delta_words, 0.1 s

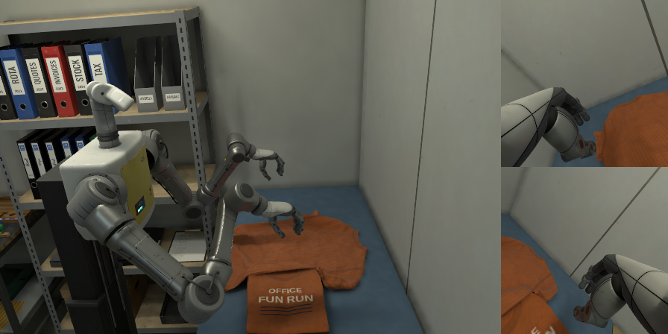R 76 754 1186, 25 97 6, 94 -26 22, 32, tips 15 27 134, 25 75 135, 6 75 135, -11 75 131. L 52 754 1646, 25 97 8, -92 26 -30, 38, tips 14 -24 134, 25 -77 135, 6 -78 135, -11 -78 131. Base. Camera 1077, -3 40 92, 100 7 0

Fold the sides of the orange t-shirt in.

R left 1 up 1 away 1 close 1t500499500i500501500m500500500 L left 1 away 1 tipaway 0 close 1t500500500i500500500m500499499r500500500 B502500500
